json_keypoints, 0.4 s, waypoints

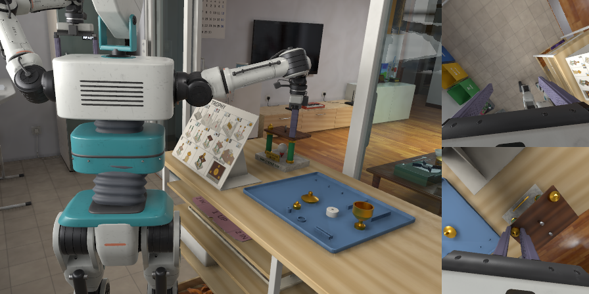R 327 -654 156, 0 0 -100, 93 -38 0, 25. L 476 223 382, 0 0 -100, 0 -100 0, 128. Base. Camera -1092 -178 567, 94 -12 -32, -11 -99 5
{"right": {"points": [326.3, -654.0, 275.6, 306.0, -645.2, 155.5, 347.8, -662.3, 155.6]}, "left": {"points": [475.9, 223.4, 502.4, 476.0, 149.3, 382.5, 475.8, 297.3, 382.4]}, "base": [0.0, 0.0, 0.000]}

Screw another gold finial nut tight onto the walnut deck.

{"right": {"points": [326.3, -654.0, 275.5, 310.7, -645.0, 155.5, 343.0, -662.5, 155.6]}}
